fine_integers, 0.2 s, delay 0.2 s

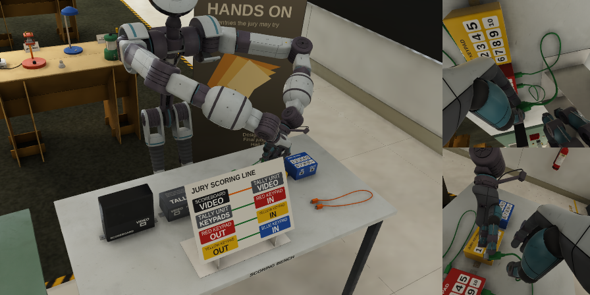R 726 171 242, -24 -8 -97, 6 99 -9, 30, tips 21 33 153, 30 83 155, 6 83 154. L 667 180 190, 39 -92 1, 9 6 99, 1, tips 22 -42 153, 24 -72 155, 8 -56 81. Base. Camera 1816 -719 1268, -70 41 -58, 46 88 6
72645,17128,24233,-975,-29020,1234,3042,2116,3253,15292,3004,8335,15505,563,8335,15407,66693,18030,19005,15091,3978,2337,107,2243,-4225,15285,2442,-7187,15525,846,-5557,8122,0,0,0

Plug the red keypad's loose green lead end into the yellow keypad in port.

71860,17076,23920,-1045,-29771,1027,3040,2108,3266,15292,3007,8327,15507,561,8330,15407,66866,18361,18966,15313,2222,1636,0,2287,-4668,15176,2518,-6724,15395,845,-5558,8135,-6,2,1
